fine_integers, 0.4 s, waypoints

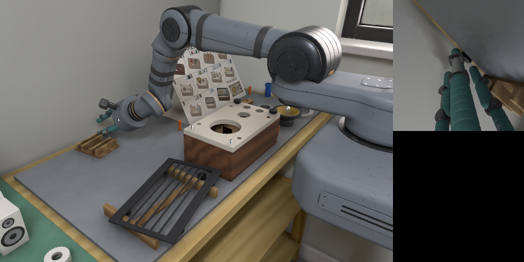R 863 24 35, 85 5 -52, -52 -2 -85, 38. Base. Camera 20 584 524, 55 -70 -47, -79 -62 0
86316,2409,3483,-16270,15535,-8665,3762,0,0,0

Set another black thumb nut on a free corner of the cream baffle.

87227,2429,2574,-16270,15540,-8665,3764,0,0,0
